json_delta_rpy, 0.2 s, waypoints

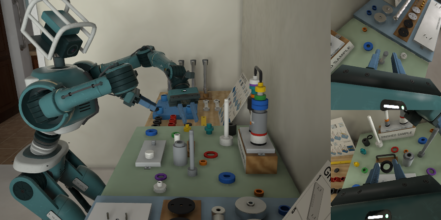R 389 13 208, 83 11 -54, 14 -99 0, 36. L 544 -155 208, 26 -70 -67, -94 -35 0, 32. Base. Camera 577 -1297 596, -10 95 -29, 99 9 -5

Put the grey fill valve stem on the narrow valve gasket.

{"right": {"position": {"x": -1.7, "y": 45.4, "z": -88.0}, "rotation": {"roll": -0.3, "pitch": 0.0, "yaw": 1.2}, "grip": 0.32}, "left": {"position": {"x": 0.2, "y": 0.4, "z": -0.8}, "rotation": {"roll": 0.4, "pitch": 0.2, "yaw": 0.2}}, "base": {"forward": 0.5, "left": -0.6, "turn_left": 0.0}}
